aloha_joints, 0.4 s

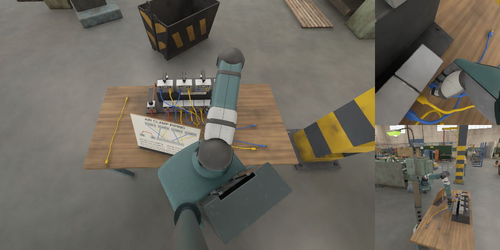R joints 43 69 98 10 80, 424 -291 880, 35 48 -80, -41 -69 -59, 8, tips 14 34 125, 17 58 126, 4 56 125. Torso joints 880. Base. Head -30 63. Camera -8 142 1811, 39 -23 -89, -51 -86 0
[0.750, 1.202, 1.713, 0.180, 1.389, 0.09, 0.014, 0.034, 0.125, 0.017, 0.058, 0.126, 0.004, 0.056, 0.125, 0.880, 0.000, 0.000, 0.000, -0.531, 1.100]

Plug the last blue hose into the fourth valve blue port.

[0.741, 1.206, 1.678, 0.198, 1.398, 0.00, 0.017, 0.059, 0.115, 0.019, 0.038, 0.118, 0.005, 0.049, 0.121, 0.880, 0.000, 0.000, 0.000, -0.529, 1.100]
